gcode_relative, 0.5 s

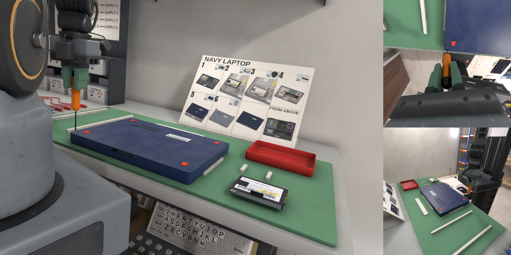R 317 285 161, 0 0 -100, 45 -89 0, 18. Base. Camera -5 -317 257, 77 57 -27, 62 -78 12

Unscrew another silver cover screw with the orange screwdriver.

G91 G1 X0.0 Y-0.3 Z4.0 A0.0 B-0.1 C1.6 S8.4
